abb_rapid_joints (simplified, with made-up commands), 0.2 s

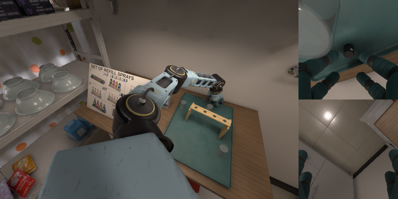R joints 124 31 -108 71 -63 99 128, 536 -188 354, 0 0 -100, 0 100 0, 112, tips 19 -66 131, 19 66 131, -19 66 131, -19 -66 131. L joints 72 54 -91 49 -91 46 97, 627 515 33, 43 8 -90, -19 98 0, 26, tips 19 21 131, 19 -21 131, -19 -21 131, -19 21 131. Torso joints 717. Base. Head 77 45. Camera 72 81 600, 15 69 -70, 98 -22 0
T_ROB_R: MoveAbsJ [123.6,30.8,-108.4,71.4,-63.1,99.0,128.1], v10, fine, tool0;
T_ROB_R: g_MoveTo 111.7;
T_ROB_R: Set_thumb [18.6,-65.9,131.1];
T_ROB_R: Set_index [18.6,65.7,131.2];
T_ROB_R: Set_middle [-18.6,65.7,131.2];
T_ROB_R: Set_ring [-18.6,-65.7,131.2];
T_ROB_L: MoveAbsJ [72.3,53.8,-91.2,48.5,-90.9,45.8,97.3], v10, fine, tool0;
T_ROB_L: g_MoveTo 26.3;
T_ROB_L: Set_thumb [18.7,21.1,130.6];
T_ROB_L: Set_index [18.6,-21.4,130.8];
T_ROB_L: Set_middle [-18.6,-21.0,130.8];
T_ROB_L: Set_ring [-18.6,20.5,130.7];
Set_torso [717.0];
Set_base [0.0,0.0,0.0];
Set_head [77.5,44.7];

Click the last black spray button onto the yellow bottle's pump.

T_ROB_R: Set_thumb [18.6,-65.8,131.2];
T_ROB_L: MoveAbsJ [71.8,53.4,-91.2,48.1,-90.8,45.2,97.2], v30, fine, tool0;
T_ROB_L: g_MoveTo 26.2;
T_ROB_L: Set_thumb [18.7,21.9,130.4];
T_ROB_L: Set_index [18.6,-21.3,130.8];
T_ROB_L: Set_middle [-18.6,-21.1,130.8];
T_ROB_L: Set_ring [-18.6,19.9,130.7];
Set_base [-0.1,0.0,0.0];
